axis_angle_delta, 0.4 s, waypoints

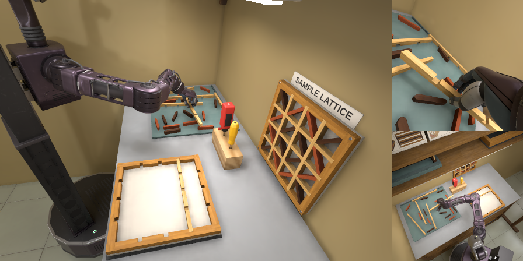R 531 -330 87, 9 -5 -99, 87 -48 10, 7, tips 13 30 104, 21 50 105, 6 50 105, -8 34 48, -18 34 44. Base. Camera -111 -953 614, 59 53 -61, 69 -72 5

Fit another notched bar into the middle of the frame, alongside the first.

position: -13.3 -10.1 0.1; rotation: -0.24 -0.52 0.82 7.1; gripper: 0.0; thumb: 0.1 1.2 -0.4; index: -0.1 -0.6 -0.2; middle: 0.0 -0.6 -0.2; ring: 0.0 -0.1 0.1; little: 0.0 0.0 0.0
